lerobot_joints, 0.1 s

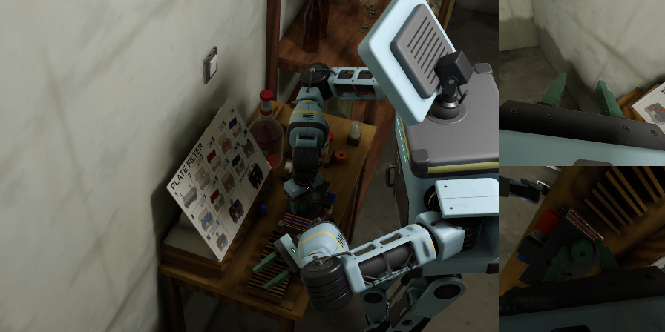R joints 81 31 -95 116 -111 84 -37, 339 -94 123, 0 0 -100, 83 56 0, 45. L joints 93 29 -124 122 15 -112 -46, 450 220 190, 80 47 -38, 50 -86 0, 50. Torso joints 510. Base. Camera 447 1156 1544, 3 -71 -71, -100 -4 0
{"right_j1.pos": 80.8, "right_j2.pos": 30.5, "right_j3.pos": -95.3, "right_j4.pos": 115.9, "right_j5.pos": -110.8, "right_j6.pos": 84.2, "right_j7.pos": -37.1, "right_grip.pos": 41, "left_j1.pos": 92.7, "left_j2.pos": 28.7, "left_j3.pos": -123.9, "left_j4.pos": 121.8, "left_j5.pos": 14.9, "left_j6.pos": -112.1, "left_j7.pos": -45.8, "left_grip.pos": 46, "t1.pos": 510.4, "forward.pos": 0.0, "left.pos": 0.0, "turn_left.pos": 0.0}

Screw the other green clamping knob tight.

{"right_j1.pos": 83.4, "right_j2.pos": 30.4, "right_j3.pos": -98.1, "right_j4.pos": 116.0, "right_j5.pos": -109.6, "right_j6.pos": 82.1, "right_j7.pos": -63.7, "right_grip.pos": 41, "left_j1.pos": 92.7, "left_j2.pos": 28.7, "left_j3.pos": -123.9, "left_j4.pos": 121.8, "left_j5.pos": 14.9, "left_j6.pos": -112.1, "left_j7.pos": -45.8, "left_grip.pos": 46, "t1.pos": 510.3, "forward.pos": 0.0, "left.pos": 0.0, "turn_left.pos": 0.0}
